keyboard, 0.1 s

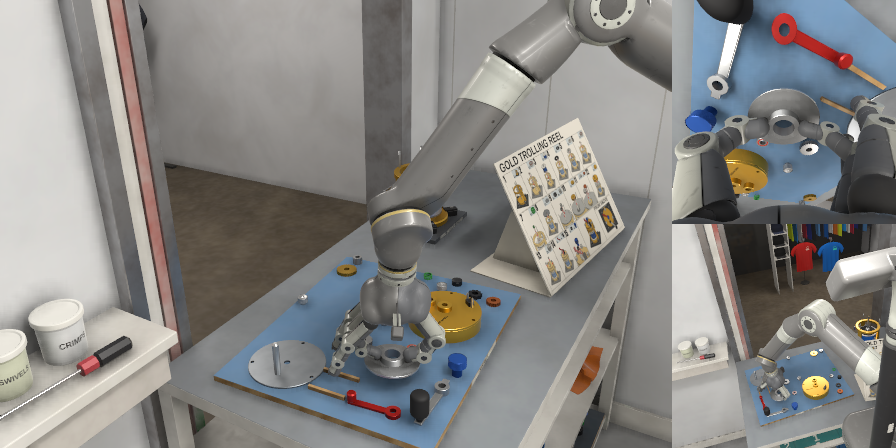R 68 673 920, -3 99 15, -99 -5 10, 34, tips 0 -30 157, 30 95 176, 0 28 159, -30 96 176. Base. Camera 1522, -2 41 91, 100 4 0

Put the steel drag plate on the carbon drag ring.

> d2 r2 w5 x15
